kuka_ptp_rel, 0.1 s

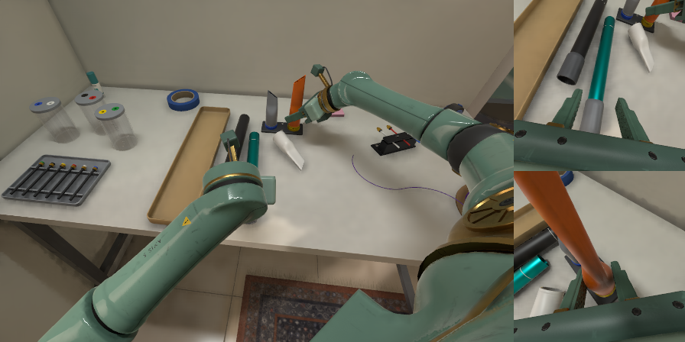R joints 37 66 -23 74 104 -49 -19, 613 -536 52, 73 19 -66, 26 -96 1, 36. L joints 61 -17 -73 88 45 -97 75, 451 -242 83, 50 -46 -73, -65 -76 3, 52. Torso joints 231. Camera 174 -48 489, 54 -42 -73, -62 -79 0

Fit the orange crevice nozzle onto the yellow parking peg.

R: PTP_REL {A1 0.27, A2 -0.48, A3 -0.12, A4 -0.53, A5 -0.15, A6 -0.03, A7 -0.30}
R: GRIP(0.0)
L: PTP_REL {A1 -0.09, A2 -0.01, A3 0.65, A4 1.18, A5 1.21, A6 -2.17, A7 0.44}
L: GRIP(91.5)
